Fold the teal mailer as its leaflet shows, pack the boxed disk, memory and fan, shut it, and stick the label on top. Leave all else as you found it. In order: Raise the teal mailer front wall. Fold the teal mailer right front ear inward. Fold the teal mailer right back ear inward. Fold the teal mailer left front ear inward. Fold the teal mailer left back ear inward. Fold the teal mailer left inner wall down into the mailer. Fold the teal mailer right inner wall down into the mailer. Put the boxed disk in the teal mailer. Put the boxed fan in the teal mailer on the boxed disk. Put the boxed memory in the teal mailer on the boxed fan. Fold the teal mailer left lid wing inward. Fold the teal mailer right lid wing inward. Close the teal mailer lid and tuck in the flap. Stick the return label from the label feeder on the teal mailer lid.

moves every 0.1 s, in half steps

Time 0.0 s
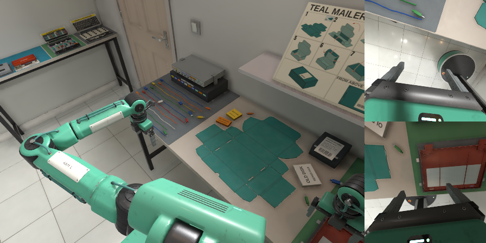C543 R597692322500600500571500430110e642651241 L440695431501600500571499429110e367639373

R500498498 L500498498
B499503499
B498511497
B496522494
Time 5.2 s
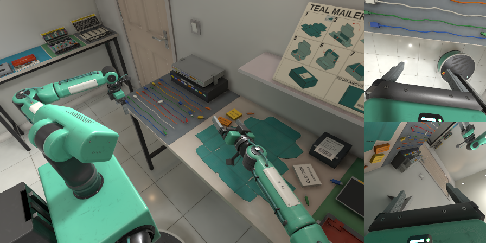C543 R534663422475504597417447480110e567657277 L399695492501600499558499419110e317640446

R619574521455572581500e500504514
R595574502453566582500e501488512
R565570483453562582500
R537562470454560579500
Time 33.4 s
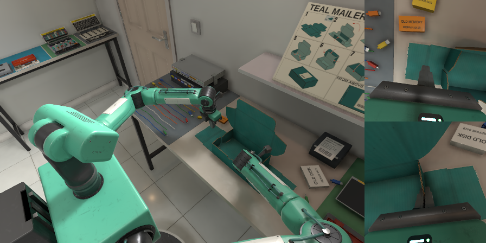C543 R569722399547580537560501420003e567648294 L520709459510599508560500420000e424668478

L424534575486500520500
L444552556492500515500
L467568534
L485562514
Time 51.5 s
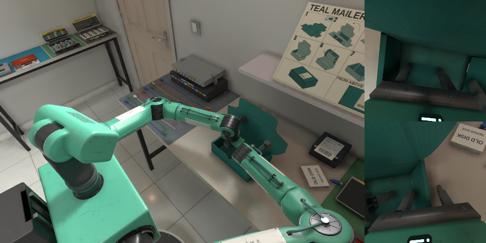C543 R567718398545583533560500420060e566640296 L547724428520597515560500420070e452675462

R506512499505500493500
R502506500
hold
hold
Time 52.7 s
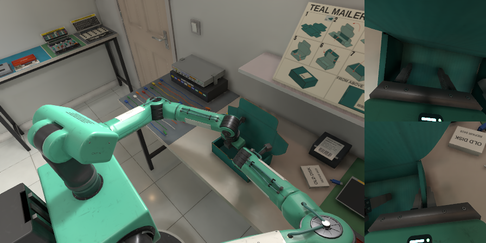C543 R569719398547581536560501420009e566641295 L547724428520597515560500420069e452675462

hold
R498514502498500500497
R500522500
R500532500
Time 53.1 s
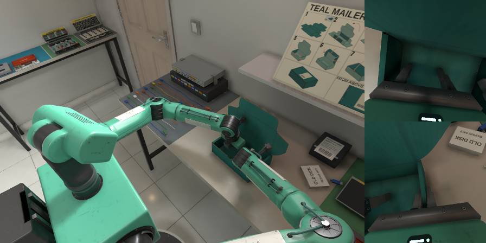C543 R569719398547581536560500420009e566641295 L547724428520597515560500420069e453675461

R500540500498500500506
R500546500
R500540500
R500542502
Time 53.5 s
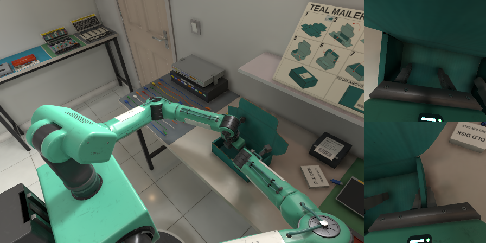C543 R568722398546582534560500420010e566643296 L547724428520597515560500420069e453675461

R502542502
hold
hold
R506536503503500488540 L502498500498500502519
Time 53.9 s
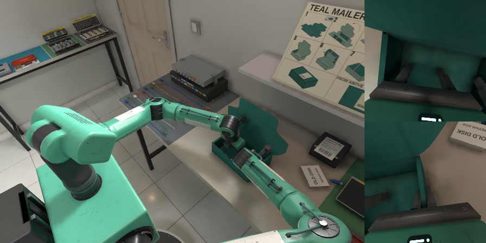C543 R568723398545583534560500420009e566643296 L547724428520597515560500420069e453675461

R510532503500500480540e498514520 L506476499
R514530500495500472540e496510533 L508436501
R516528498493500471540e494512539 L500404504
R510520501498500480540 L485398510498500502500
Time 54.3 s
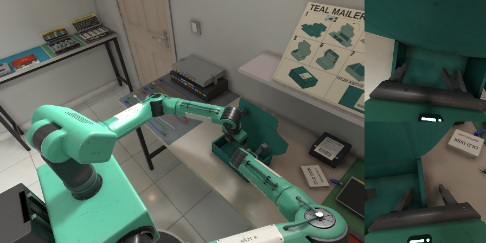C543 R569722397553580530560490421072e565641300 L548712427520597514560500420088e454670462

R504510504505502493524 L464414522497500506500
R499496506511502507500 L435446545495500507500
R492476505514504515500 L411474566495500507500
R482440498506502515500e499472474 L398492582e399498555
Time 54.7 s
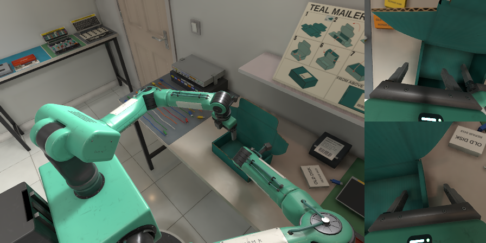C543 R569719398546582533560499420096e566641296 L534700438515598511560500420088e444665469

R472412485494502517500e496446478 L401496587498502504500e395496552
R481406472485502524500e493442477 L412502594e400500541
R500422460475502533500 L429512602498502502500e413504530
R515454452465500546500 L466526610500502502500e441508516
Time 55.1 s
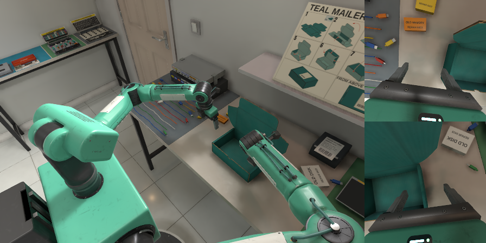C543 R566703393533591524559500419096e565630291 L518701456515598510559500419088e423664479

R520484445458494557500 L502536612e478510504
R541502429463482548500 L545542600500502500500e527512491
R563508413475468529500 L576542584500502500500e562508481
R583514410489456513500 L590542573502504500500
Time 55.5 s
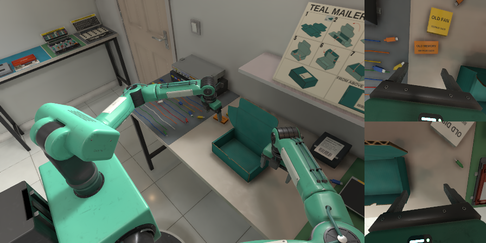C543 R577702377501600501572500430096e566632286 L528710479514599509557499418088e425666478

R592524425496450504500 L594538568
R599536471498446500500 L597534558
R600546517498444498500e504536554 L600528545
R596552552500444498500e502542592 L600520527504502500500
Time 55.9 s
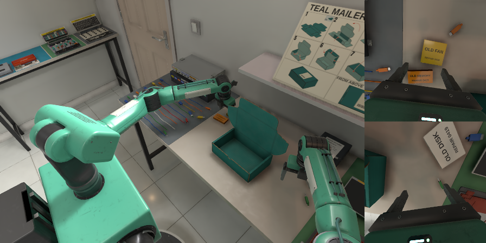C543 R595709372499600500591501458096e567639284 L545716490514599509556499417088e445667468

R592550564500446498500e496550611 L592510512
R583544563500444498500e487548618 L560500499
R573534558502444498500 L522496496502500498500
R543518540502462498500
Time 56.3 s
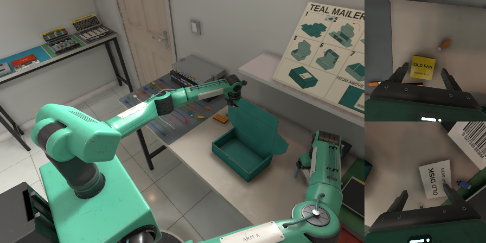C543 R614718384499600500600501496096e565648305 L559718491514599510556500417088e461665457

hold
hold
L499496494
hold
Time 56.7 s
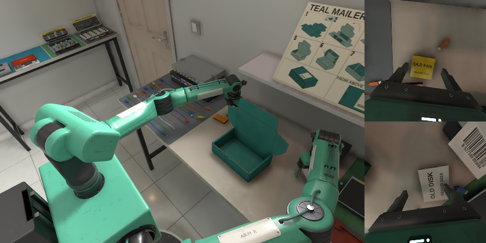C543 R615719386500600500600500503096e564650308 L559718491514598510556500417088e460665458

hold
hold
hold
R496496498 L496496496
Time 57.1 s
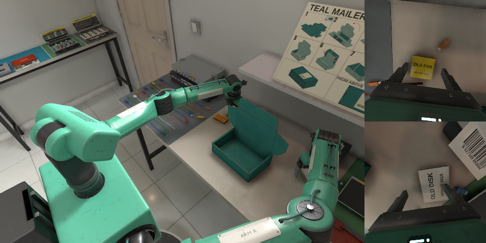C543 R615719387500600500600500503096e564650309 L559718491514598510556500417088e461665457

L493496495
R496496498
hold
hold
hold
